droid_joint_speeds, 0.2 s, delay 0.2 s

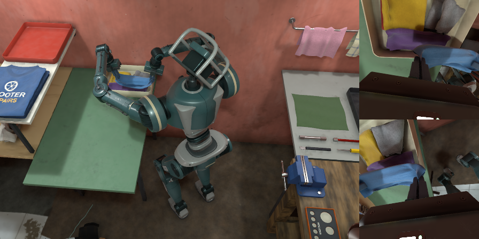R joints 93 17 -91 101 85 -78 122, 438 31 946, 15 19 -97, -60 -76 -24, 3. L joints 82 28 -71 57 90 -102 -10, 571 201 945, -16 -19 -97, -61 -75 25, 3. Torso joints 363. Base. Camera -817 554 2274, 53 -30 -79, -51 -86 -1

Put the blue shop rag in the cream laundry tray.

[0.01, -0.15, -0.02, -0.25, -0.02, -0.03, -0.13, 1.00, 0.02, -0.04, -0.01, -0.17, -0.06, 0.06, -0.14, 0.98, 0.000, 0.000, 0.000, 0.00]
